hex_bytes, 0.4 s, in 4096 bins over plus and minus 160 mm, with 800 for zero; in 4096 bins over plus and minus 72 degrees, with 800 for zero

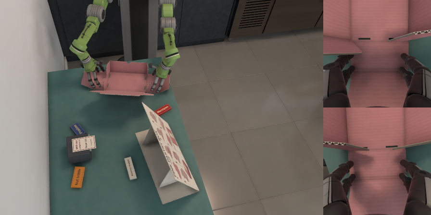R -330 1404 1267, 33 94 -2, -6 0 -100, 107, tips 18 -62 147, 18 61 147, -18 64 147, -18 -63 147. L 22 1405 1244, -34 94 1, 7 1 100, 108, tips 19 62 147, 18 -62 147, -18 -64 146, -18 65 146. Base. Camera 1428, 3 80 60, 100 -4 0

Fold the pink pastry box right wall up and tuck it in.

81A7E780B7F78068242628008008008008008008007F080380080D7FF7D37BB7EF7F17FD81E24180080080080080080080080F8078007D780F800800800
